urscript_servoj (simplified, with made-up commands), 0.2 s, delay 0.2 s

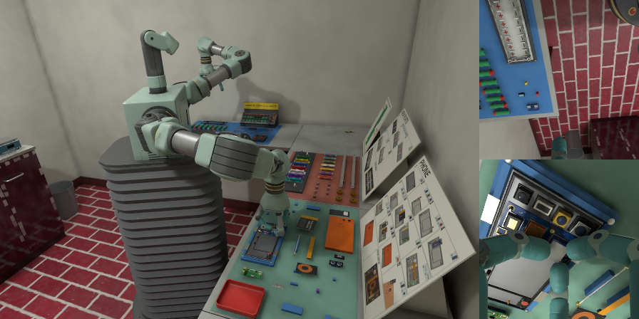R joints 100 54 -125 121 -124 80 -112, 396 -296 824, -1 -8 -100, 93 -38 2, 17, tips 0 -17 133, 15 8 133, -14 8 133. L joints 110 23 62 107 21 128 87, 164 588 1122, 0 0 -100, 0 -100 0, 142, tips 0 82 147, 71 -41 147, -71 -41 147. Torso joints 343. Base. Camera 281 -1075 1450, 2 91 -42, 100 -4 -6
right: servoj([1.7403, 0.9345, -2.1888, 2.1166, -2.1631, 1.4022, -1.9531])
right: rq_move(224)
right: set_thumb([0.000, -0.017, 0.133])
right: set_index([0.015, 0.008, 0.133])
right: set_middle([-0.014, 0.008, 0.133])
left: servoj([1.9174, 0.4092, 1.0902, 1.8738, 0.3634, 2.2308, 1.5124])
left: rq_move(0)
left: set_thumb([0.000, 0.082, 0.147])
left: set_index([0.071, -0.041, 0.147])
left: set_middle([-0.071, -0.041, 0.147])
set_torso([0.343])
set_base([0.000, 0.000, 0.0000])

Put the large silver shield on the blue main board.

right: servoj([1.7358, 0.9219, -2.1908, 2.1026, -2.1553, 1.4066, -1.9589])
right: rq_move(252)
right: set_thumb([0.000, -0.016, 0.132])
right: set_index([0.012, 0.007, 0.131])
right: set_middle([-0.011, 0.006, 0.132])
set_base([0.000, 0.000, 0.0003])
